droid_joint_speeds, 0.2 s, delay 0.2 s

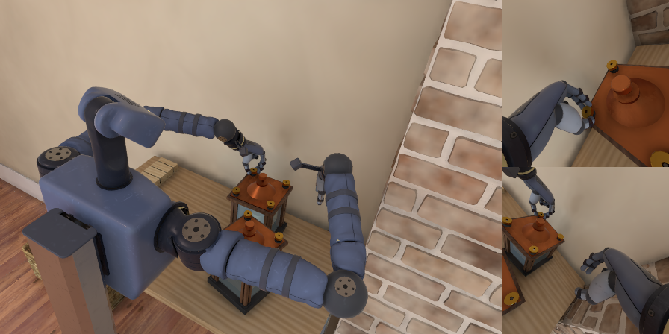R joints 104 86 -84 115 92 -68 11, 477 -366 1203, 5 2 -100, 94 34 6, 37, tips 15 21 125, 23 72 125, 6 73 125, -10 40 66, -21 39 59. L joints 88 14 -91 84 60 -58 46, 613 -70 1073, 5 -3 -100, -85 53 -6, 20, tips 15 -29 125, 24 -63 126, 6 -64 126, -10 -41 66, -22 -39 60. Torso joints 782. Base. Camera -450 -606 1994, 71 36 -61, 51 -86 7

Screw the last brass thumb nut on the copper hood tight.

[0.00, 0.00, 0.00, 0.00, 0.00, 0.00, 0.00, 0.62, 0.000, 0.000, 0.000, 0.000, 0.000, 0.000, 0.000, 0.000, 0.000, 0.000, 0.000, 0.000, 0.000, 0.000, 0.000, -0.03, 0.05, 0.05, -0.07, 0.26, 0.18, -0.54, 0.98, 0.000, 0.000, 0.000, 0.000, 0.000, 0.000, 0.002, 0.006, -0.002, 0.000, 0.000, -0.013, 0.002, 0.000, -0.011, 0.000, 0.000, 0.000, 0.00]
